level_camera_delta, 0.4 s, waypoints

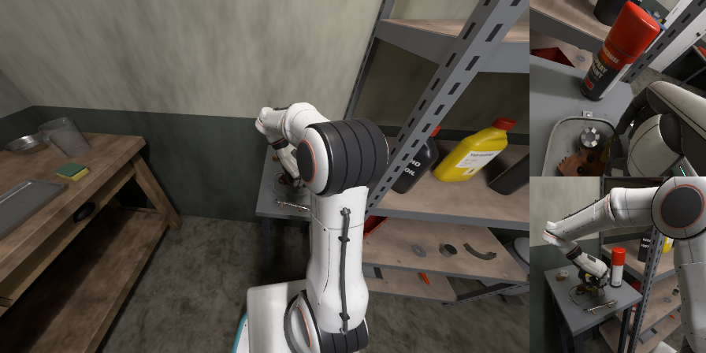R 136 560 524, 0 100 2, 81 1 -59, 3, tips 24 49 155, 25 85 157, 9 62 104, -14 55 91, -30 54 82. Base. Camera 616, 0 70 71, 100 0 0

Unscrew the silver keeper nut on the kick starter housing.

R500502500498557501497t500505500i500495500m500501500r500500501l500502503 B500500500
